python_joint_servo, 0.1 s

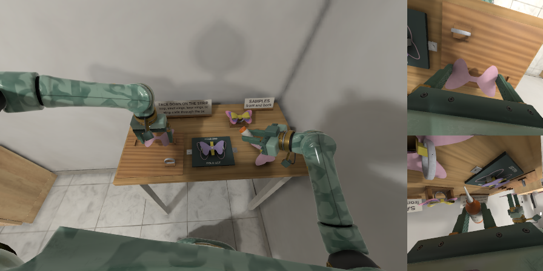R joints 16 15 -7 105 86 -82 -25, 505 -112 96, 43 76 -48, -87 50 1, 27. L joints 95 45 -113 101 105 -78 90, 466 234 63, 0 -1 -100, -17 99 -1, 99. Torso joints 336. Base. Head 7 53. Camera 141 9 559, 60 7 -80, 12 -99 0
right.servo_j([0.281, 0.255, -0.125, 1.833, 1.493, -1.431, -0.430])
right.gripper.move(0.027)
left.servo_j([1.652, 0.787, -1.969, 1.770, 1.840, -1.361, 1.567])
left.gripper.move(0.099)
torso.move(0.336)
base.move(0.000, 0.000, 0.000)
head.move(0.123, 0.927)

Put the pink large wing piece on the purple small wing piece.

right.servo_j([0.281, 0.255, -0.125, 1.832, 1.494, -1.431, -0.431])
right.gripper.move(0.025)
left.servo_j([1.646, 0.655, -1.960, 1.752, 1.843, -1.367, 1.684])
left.gripper.move(0.096)
head.move(0.121, 0.926)
